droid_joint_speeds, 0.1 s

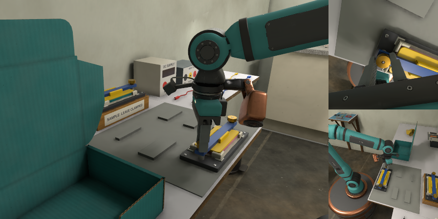R joints 5 -22 130 0 72 160, 415 -33 857, 0 0 -100, 25 -97 0, 27. Camera 386 539 1160, 20 -91 -36, -97 -23 3

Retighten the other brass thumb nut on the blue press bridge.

[0.00, 0.00, 0.00, 0.00, 0.00, 0.00, 0.64]
